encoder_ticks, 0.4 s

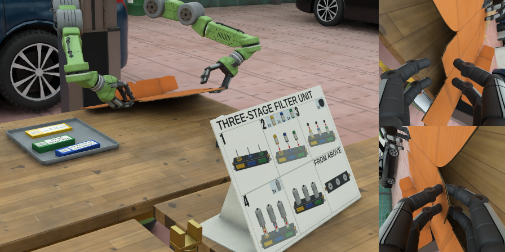R joints 19 25 45 4 97 -131 86, 539 -162 55, -15 83 -54, 43 -44 -79, 0, tips 19 -4 146, 18 9 147, -18 7 145, -18 -6 145. L joints 25 21 51 5 93 -132 84, 534 219 57, -8 -78 -62, -46 -52 72, 35, tips 18 26 146, 18 -26 146, -18 -25 146, -18 26 146. Torso joints 696. Base. Camera 2145 -1054 602, -76 56 -33, 58 81 3
2268,2331,2557,2089,3148,561,3030,0,19,-4,146,18,9,147,-18,7,145,-18,-6,145,2330,2283,2631,2108,3105,544,3007,35,18,26,146,18,-26,146,-18,-25,146,-18,26,146,696,0,0,2048

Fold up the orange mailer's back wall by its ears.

2268,2326,2579,2073,3146,562,3029,0,19,16,135,18,-26,125,-18,-20,129,-18,23,127,2321,2298,2604,2110,3124,534,3030,35,18,26,146,18,-25,146,-18,-25,146,-18,25,146,692,0,0,2048
